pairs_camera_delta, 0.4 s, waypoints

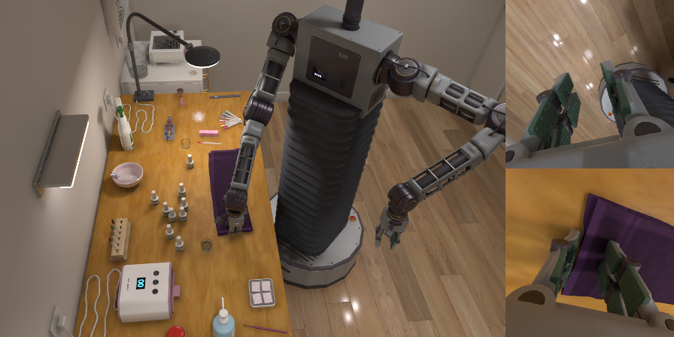R -79 241 1797, -8 54 83, -22 -83 52, 36. L 478 258 1577, -3 71 71, -98 -15 11, 41. Camera 2219, 3 -70 -71

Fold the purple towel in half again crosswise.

R: position x=-3 y=-9 z=+7 rotation rx=+0.1 ry=-0.1 rz=+0.1 grip=-19 | L: position x=+0 y=+0 z=+0
